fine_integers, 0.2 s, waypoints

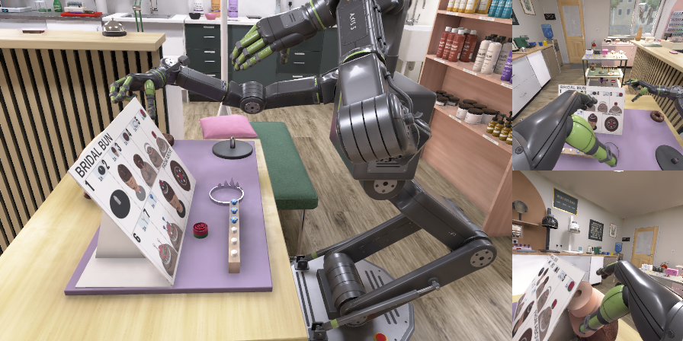R 680 -12 973, -1 79 -61, 67 46 59, 95, tips 15 -8 124, 24 102 126, 6 101 125, -10 40 66, -21 39 59. L 358 149 1139, 30 -53 -80, -92 -37 -10, 96, tips 15 12 123, 21 -106 124, 4 -106 125, -13 -107 122, -28 -104 102. Base. Camera 416 930 1285, -7 -88 -47, -100 6 3
67993,-1237,97329,-9082,-23936,-11752,9499,1494,-830,12421,2385,10198,12558,650,10140,12518,-959,3988,6581,-2127,3872,5909,35784,14944,113933,22481,-15721,8387,9600,1502,1198,12309,2111,-10566,12424,397,-10619,12530,-1256,-10690,12154,-2815,-10437,10222,0,0,0

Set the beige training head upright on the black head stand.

68012,35,96504,-9204,-23920,-11822,9496,1505,-768,12406,2379,10200,12583,646,10159,12517,-962,3991,6562,-2114,3872,5905,35783,14940,113933,22490,-15736,8388,9600,1500,1195,12310,2112,-10563,12425,397,-10616,12531,-1257,-10692,12153,-2816,-10435,10223,2,24,1
